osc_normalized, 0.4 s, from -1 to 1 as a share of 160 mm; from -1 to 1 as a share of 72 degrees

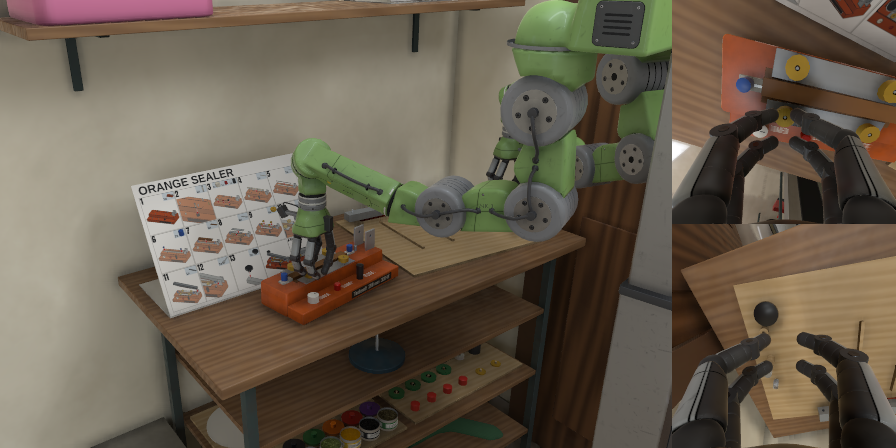R 421 -359 135, 0 0 -100, 43 90 0, 28, tips 18 -22 146, 18 22 146, -18 22 147, -18 -22 147. L 532 283 88, 0 0 -100, 18 -98 0, 12, tips 19 14 146, 18 -14 147, -18 -14 147, -18 14 147. Base. Camera -373 1157 716, 64 -67 -38, -73 -69 -1

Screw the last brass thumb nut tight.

[0.002, 0.001, -0.001, 0.000, 0.000, 0.000, 0.56, 0.000, 0.000, 0.000, 0.000, 0.000, 0.000, 0.000, 0.000, 0.000, 0.000, 0.000, 0.000, 0.002, 0.027, 0.000, 0.001, -0.006, -0.270, 0.86, 0.000, 0.000, 0.000, 0.000, 0.008, -0.001, 0.000, 0.000, 0.000, 0.000, 0.000, 0.000, 0.000, 0.000, 0.000]
